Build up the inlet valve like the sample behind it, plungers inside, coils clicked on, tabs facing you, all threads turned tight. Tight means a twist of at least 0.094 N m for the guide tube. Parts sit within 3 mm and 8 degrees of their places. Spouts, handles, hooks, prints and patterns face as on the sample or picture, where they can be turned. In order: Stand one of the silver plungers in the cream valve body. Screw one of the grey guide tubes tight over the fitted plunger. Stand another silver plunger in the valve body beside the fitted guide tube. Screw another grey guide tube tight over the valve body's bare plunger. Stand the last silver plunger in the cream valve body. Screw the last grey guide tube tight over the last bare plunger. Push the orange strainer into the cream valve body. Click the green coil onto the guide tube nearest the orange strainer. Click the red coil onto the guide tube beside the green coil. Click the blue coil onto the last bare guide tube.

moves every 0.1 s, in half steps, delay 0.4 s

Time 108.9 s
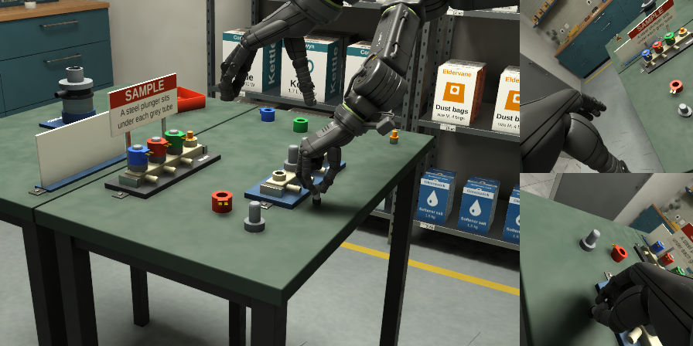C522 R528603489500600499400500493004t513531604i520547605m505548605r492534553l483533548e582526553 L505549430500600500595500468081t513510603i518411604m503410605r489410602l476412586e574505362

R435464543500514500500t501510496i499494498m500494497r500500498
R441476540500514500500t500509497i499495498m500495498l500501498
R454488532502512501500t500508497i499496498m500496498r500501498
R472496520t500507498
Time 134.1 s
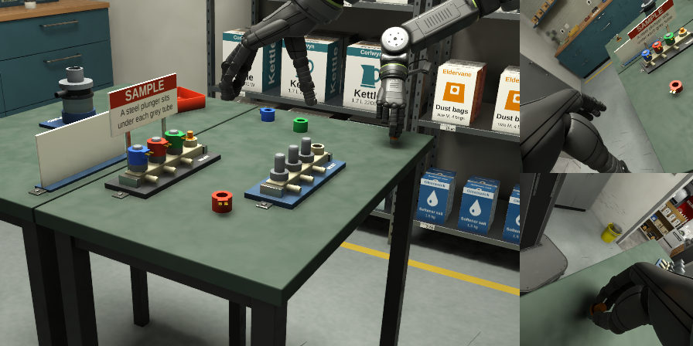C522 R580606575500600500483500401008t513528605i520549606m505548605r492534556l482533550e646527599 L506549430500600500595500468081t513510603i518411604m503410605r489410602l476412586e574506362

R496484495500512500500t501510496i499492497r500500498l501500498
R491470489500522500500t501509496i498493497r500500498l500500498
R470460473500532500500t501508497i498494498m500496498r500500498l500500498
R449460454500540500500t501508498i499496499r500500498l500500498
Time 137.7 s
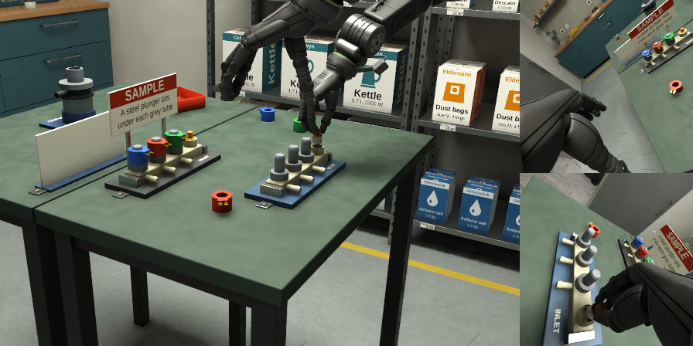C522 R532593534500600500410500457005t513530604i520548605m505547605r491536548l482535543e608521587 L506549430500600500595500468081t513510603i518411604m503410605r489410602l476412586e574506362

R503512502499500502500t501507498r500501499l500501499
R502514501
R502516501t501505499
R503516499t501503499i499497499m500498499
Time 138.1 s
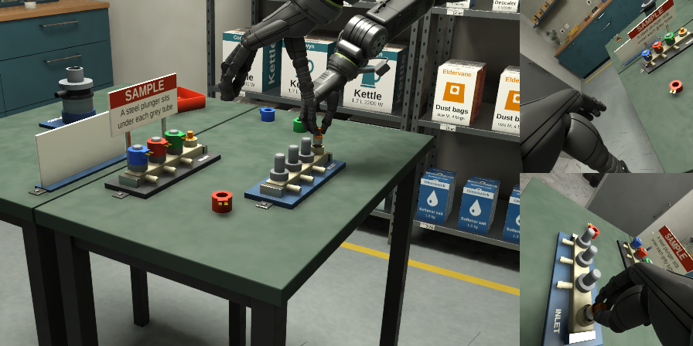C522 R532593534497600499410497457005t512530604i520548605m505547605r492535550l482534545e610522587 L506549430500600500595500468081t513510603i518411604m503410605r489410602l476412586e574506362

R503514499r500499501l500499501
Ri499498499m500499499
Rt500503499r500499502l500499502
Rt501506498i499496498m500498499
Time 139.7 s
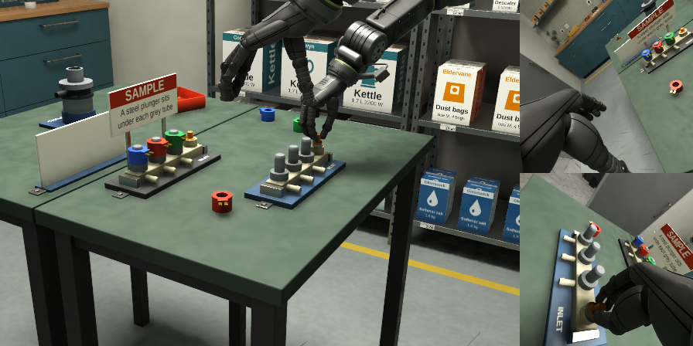C522 R532595534497600499410497457009t512528604i520550605m505549605r492535550l482533545e610523587 L505549430500600500595500468081t513510603i518411604m503410605r489410602l476412586e574506362

R486498500501542498500l500500501
R487498501501546498500r500500502l500500501
R486498503500546500500l500500501
R486500503501548498500l500500501
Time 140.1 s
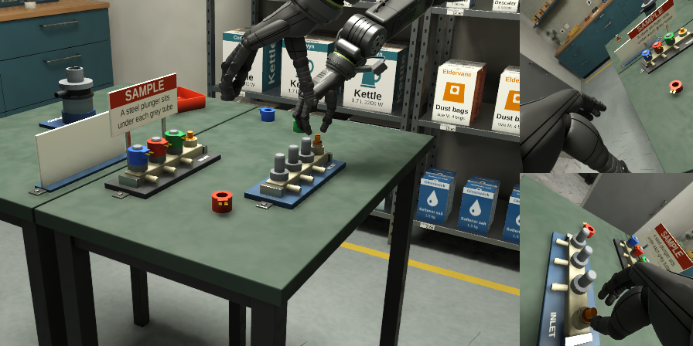C522 R530592534498600499406498465029t512519604i520560605m505560605r492534553l482533547e608522586 L506549430500600500595500468081t513510603i518411604m503410605r489410602l476412586e574506362

R484500502501546498500l501499502
R487502501501540498500
R494508501
R500512500l500500501e491504492
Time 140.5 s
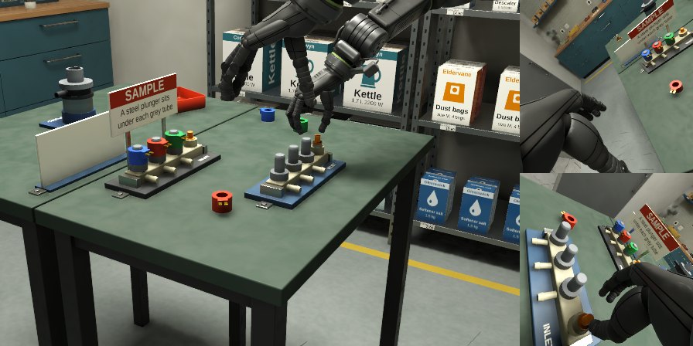C522 R528592534499600500401499489032t512517604i520561605m505562605r492534555l482533548e606525584 L506549430500600500595500468081t513510603i518411604m503410605r489410602l476412586e574506362

R502514501500504500500
R503518502
R502522501
R502520501t500500501
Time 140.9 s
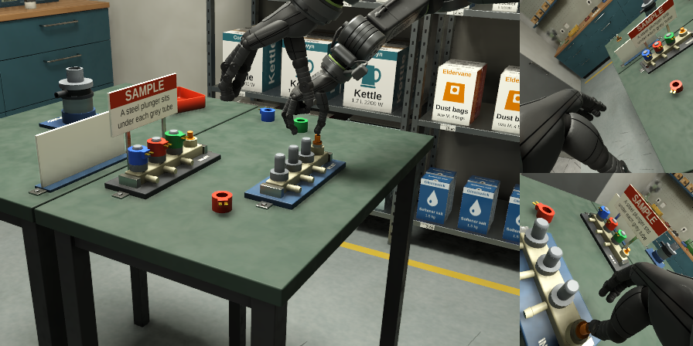C522 R526593534500600500400500506032t512517604i520561605m505562605r492534555l482532550e603527582 L505549430500600500595500468081t513510603i518411604m503410605r489410602l476412586e574506362

R502516501
hold
hold
Rt502501500
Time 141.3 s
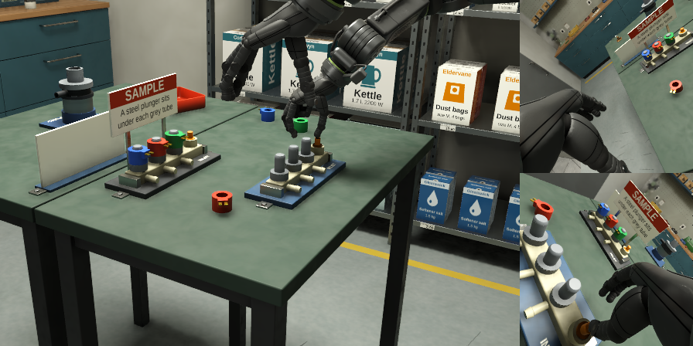C522 R526595534500600500400500507033t512516604i520561605m505562605r492534555l482533550e603528581 L506549430500600500595500468081t513510603i518411604m503410605r489410602l476412586e574506362

hold
hold
R504512527499492502500t502495500i500506500m500506500
R506514555499482502500t502487500i500512500m500512500
R507516589499472502500t502483500i500513500m500513500
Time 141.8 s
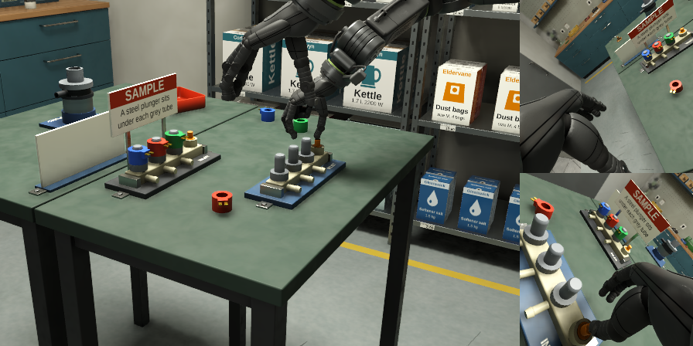C522 R526595534500600500400500507032t512516604i520561605m505562605r492534555l482533550e602528581 L506549430500600500595500468081t513510603i518411604m503410605r489410602l476412586e574506362

R510518618502466501500t497482500e549480538
R510512632501462503500t497492500
R511506638501462503500t498501500
R508504638501462503500
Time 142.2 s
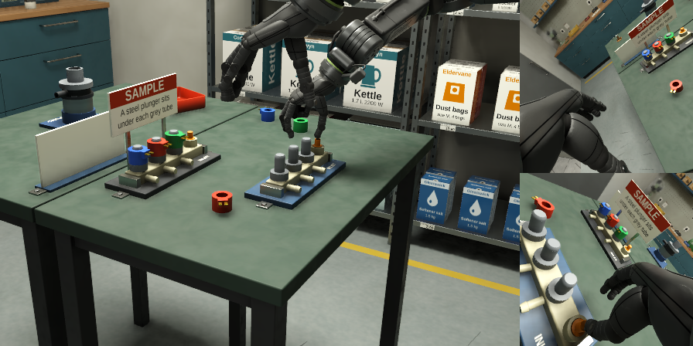C522 R526596540501600500400501500051t516508605i520571605m505572605r492534555l482533550e606527584 L505549429500600500595500468081t513510603i518411604m503410605r489410602l476412586e574506362

R506504637501462503500t499504500
R503504638501462503500
R505506636501462503500
R508508631499460502500
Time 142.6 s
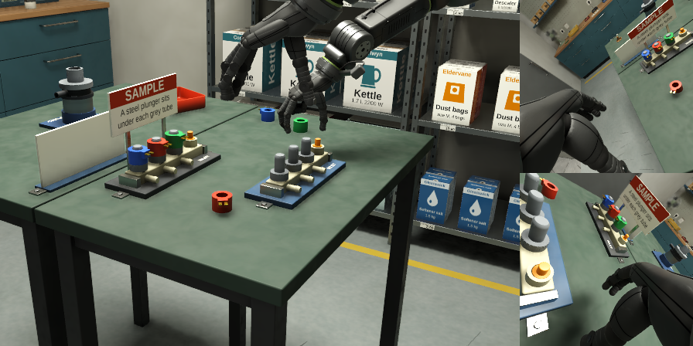C522 R527599561501600500402501480061t513501604i520575605m505575605r492534555l482533550e613524590 L506549430500600500595500468081t513510603i518411604m503410605r489410602l476412586e574506362

R509510619499460502500
R509514593499462502500
R507516568501468503500
R505514539501478503500
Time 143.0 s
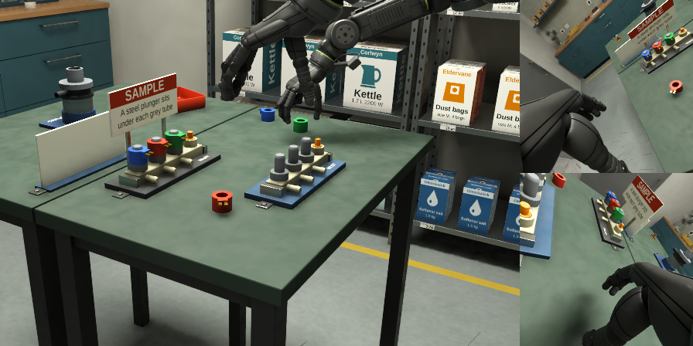C522 R527600582501600500408501461060t513503604i520575605m505575605r492534555l482533550e617529591 L506549430500600500595500468081t513510603i518411604m503410605r489410602l476412586e574506362

hold
hold
hold
hold
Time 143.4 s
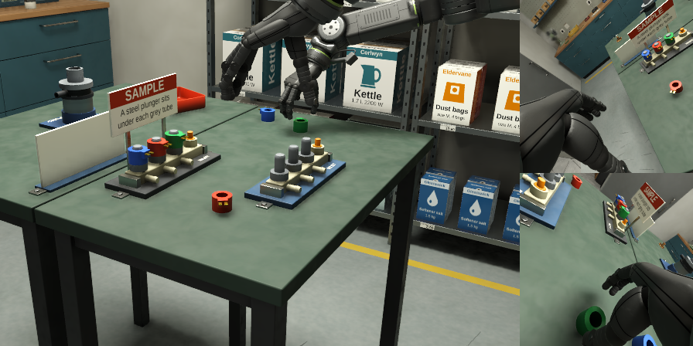C522 R528602595500600500417500445060t513503604i520575605m505575605r492534555l482533550e612536586 L506549430500600500595500468081t513510603i518411604m503410605r489410602l476412586e574506362

hold
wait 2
R502496497
hold
hold
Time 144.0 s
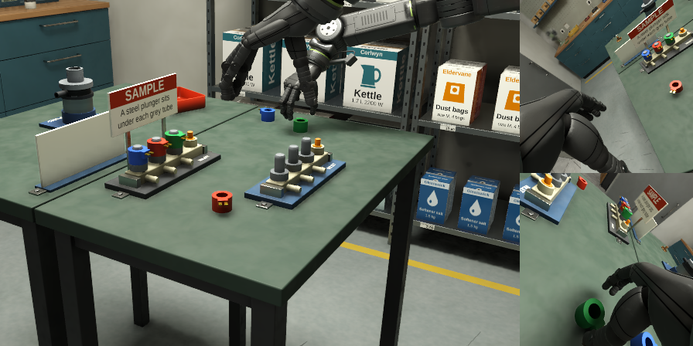C522 R528603596500600500418500443060t513503604i520575605m505575605r492534555l482533550e611537585 L506549430500600500595500468081t513510603i518411604m503410605r489410602l476412586e574506362

hold
R504516498t500503500i500497500m500497500
R504532498t500509500i500491500m500492500
R504536498t500512500i500488500m500488500
R503528499t500512500i500488500m500488500
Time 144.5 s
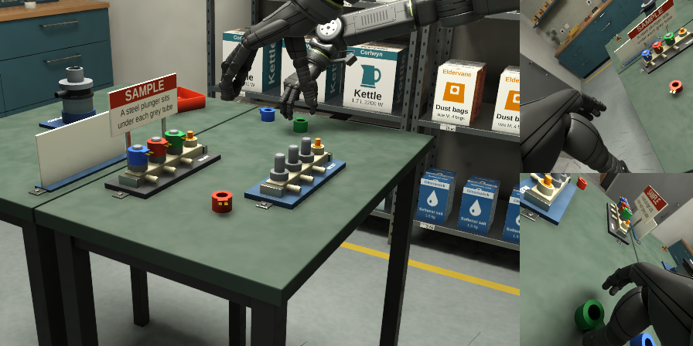C522 R528602596500600500418500443060t513503604i520575605m505575605r492534555l482533550e611536585 L506549430500600500595500468081t513510603i518411604m503410605r489410602l476412586e574506362

Rt500511500i500490500m500489500
Rt500505500i500495500m500496500
Rt500499500m500496500
Rt501514497i499493498m500494498r500500499l500500499
